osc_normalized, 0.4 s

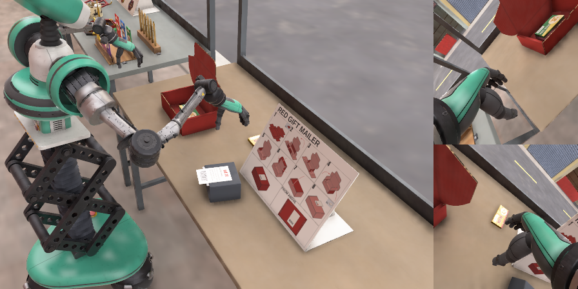R 528 -385 131, 0 0 -100, 97 -22 0, 89, tips 15 -5 124, 21 99 126, 4 98 126, -12 99 122, -28 99 105. L 442 260 139, 1 0 -100, -89 45 -1, 73, tips 15 -3 124, 21 -91 126, 4 -91 125, -13 -91 121, -28 -92 108. Base. Camera -358 -1480 1111, 48 63 -61, 80 -60 0

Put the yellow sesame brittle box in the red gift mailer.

[0.674, -0.146, -0.131, 0.000, 0.000, 0.000, -1.00, -0.001, -0.021, -0.007, 0.000, 0.016, -0.007, 0.000, 0.026, -0.006, 0.000, 0.015, 0.000, -0.005, 0.017, -0.008, 0.000, 0.000, 0.000, 0.000, 0.000, 0.000, -0.52, 0.000, 0.000, 0.000, 0.000, 0.000, 0.000, 0.000, 0.000, 0.000, 0.000, 0.000, 0.000, 0.000, 0.000, 0.000, 0.000, 0.000, 0.000]
